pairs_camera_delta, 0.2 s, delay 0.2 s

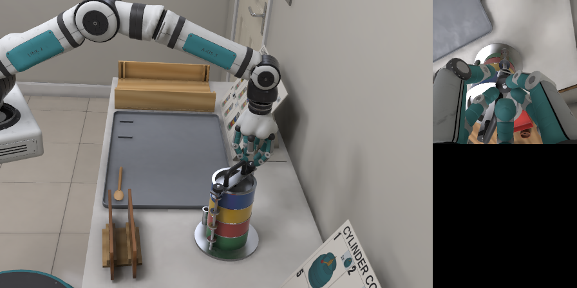R 94 39 1386, -9 84 54, 28 54 -79, 32, tips 0 -34 147, 15 -5 146, 10 13 147, 13 -17 93, -16 -5 147. Base. Camera 997, 9 -84 -53

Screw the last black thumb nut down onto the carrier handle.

position x=-1 y=+7 z=+4 rotation rx=+1.0 ry=-9.8 rz=-6.1 grip=+1 thumb thumb_x=+0 thumb_y=+0 thumb_z=+0 index index_x=+0 index_y=+0 index_z=+0 middle middle_x=+1 middle_y=+0 middle_z=+0 ring ring_x=+0 ring_y=+0 ring_z=+0 little little_x=+0 little_y=+1 little_z=-1
